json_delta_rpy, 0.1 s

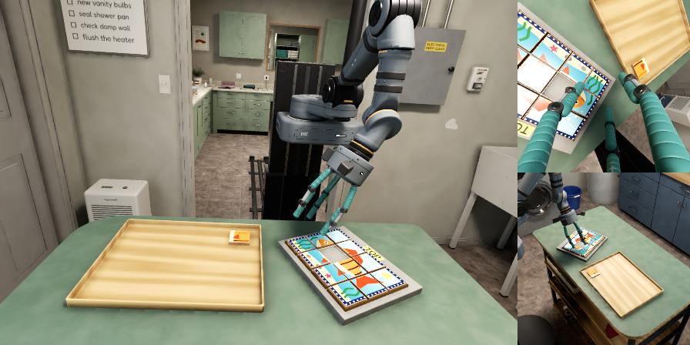R 489 -54 98, 11 -49 -86, 20 -84 50, 76. Base. Camera 1117 -239 475, -93 6 -37, 4 100 6

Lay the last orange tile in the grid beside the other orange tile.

{"arm": {"position": {"x": -5.9, "y": -27.7, "z": -0.7}, "rotation": {"roll": -0.4, "pitch": -0.1, "yaw": -2.3}}}
